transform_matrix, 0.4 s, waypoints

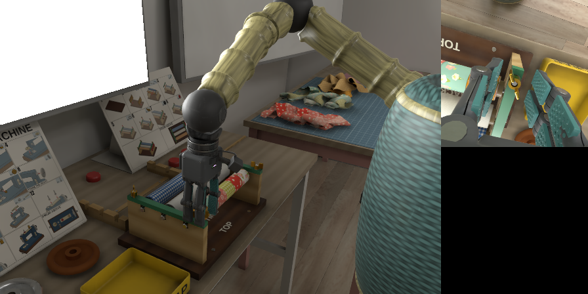R 478 253 899, 0 1 -100, -11 99 1, 42. Base. Camera 19 851 1394, 52 -75 -41, -81 -58 4
matrix: -0.994 -0.112 0.003 0.478 -0.112 0.994 0.008 0.253 -0.004 0.007 -1.000 0.899; gripper: 0.042
base: 0.000 0.000 0.000

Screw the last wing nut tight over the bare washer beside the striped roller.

matrix: -0.945 0.327 0.006 0.477 0.327 0.945 0.006 0.254 -0.004 0.008 -1.000 0.897; gripper: 0.008
